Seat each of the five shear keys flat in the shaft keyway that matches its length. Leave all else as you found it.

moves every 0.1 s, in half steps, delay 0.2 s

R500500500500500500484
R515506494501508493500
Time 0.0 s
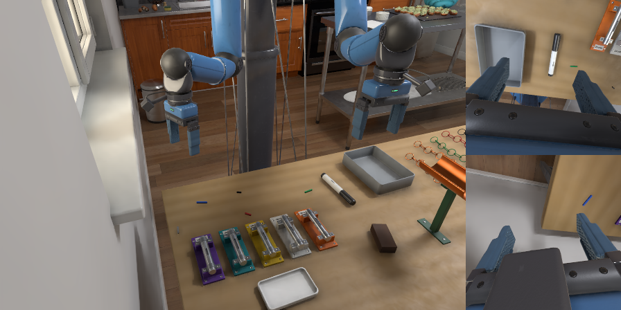C534 R463622439498599488562492422094e497587515 L584603415497600493404495471094e591570495

R537514484501520482468
R557526475502532471500
R575538467506542463462
R586544462509550457500
R591548458514552452475
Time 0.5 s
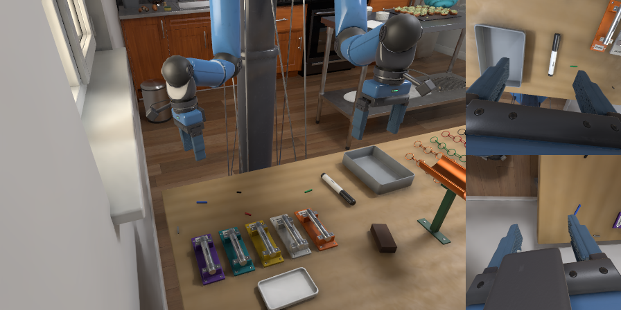C534 R475628434516598489540483410056e495588513 L584603415497600493404495471094e591570495

R591546458516552452500
R586542458519548454482
R574534465520540461500
R560524472518532466500
R538514481512520477500
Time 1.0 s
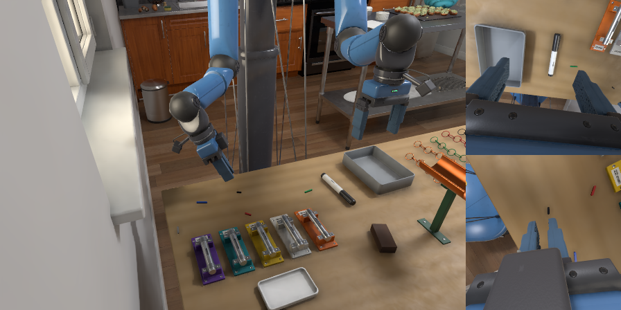C534 R496639423548587489493491401014e493588507 L584603415497600493404495471094e591570495

R516506491
hold
hold
R498498501500502500500
hold
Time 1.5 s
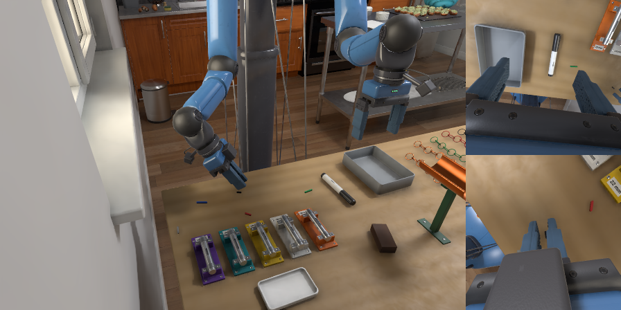C534 R503642420557581489481500402014e492587503 L584603415497600493404495471094e591570495

R500502500
R501514502500498500500
R499524503498496501500
R498524501
R498520501
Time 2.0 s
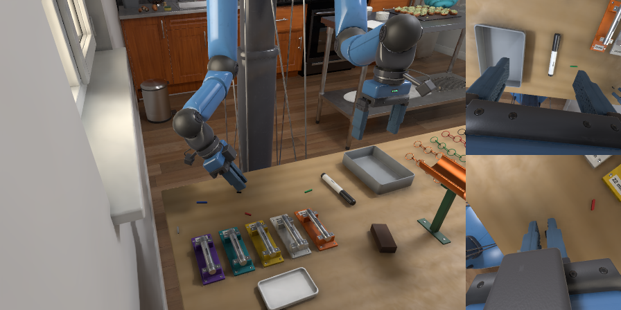C534 R503645420557581489482500402014e492587503 L584603415497600493404495471094e591570495

hold
R500502500
R500500500500500500485
hold
hold
hold
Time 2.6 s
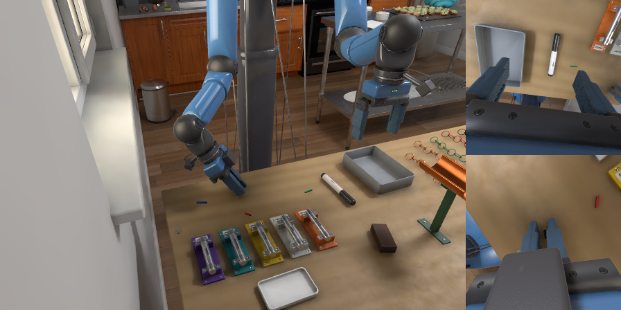C534 R503648420557581489482500402014e492587502 L584603415497600493404495471094e591570495

hold
hold
R509482485502512499500
R519466470503528497500
R531460451504540494500
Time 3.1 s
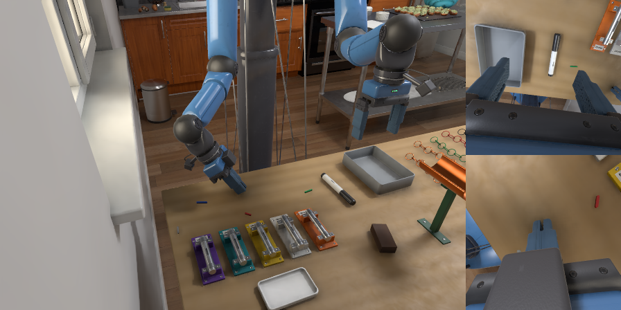C534 R504646419557581488478500402003e492587502 L584603415497600493404495471094e591570495

R541462434506548493500
R548466420506556493500
R553472411505560491500
R554478409502562490500
R554484409502562490500
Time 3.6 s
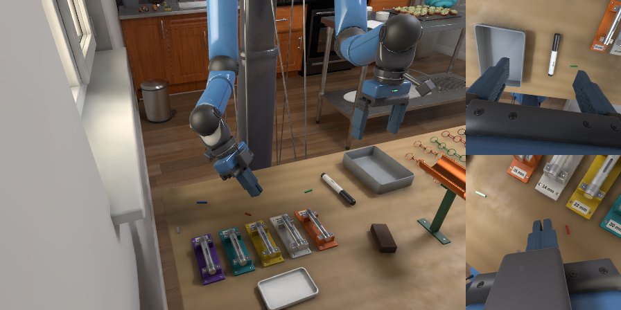C534 R515637400551579466436508423003e493587500 L584603415497600493404495471094e591570495

R550490415502558490500
R545494424500552491500
R536500438499544492500
R528502453499534494500
R515502474501518497500
